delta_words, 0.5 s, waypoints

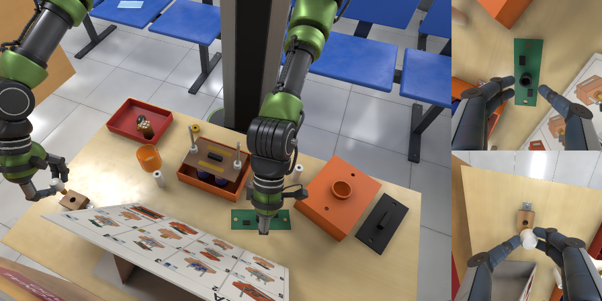R -419 581 309, 2 100 5, 18 -6 98, 18, tips 0 -16 144, 12 18 146, -12 18 146. L 76 641 257, 1 100 7, -6 7 -100, 37, tips 0 28 146, 12 -27 146, -12 -27 146. Base. Camera 693, -1 82 57, 100 2 0

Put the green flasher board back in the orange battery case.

R up 6 close 15t500522490i500481493m500479491 L right 1 down 29 away 1 ccw 3 close 1t500500500i500500500m500500500 B500500500
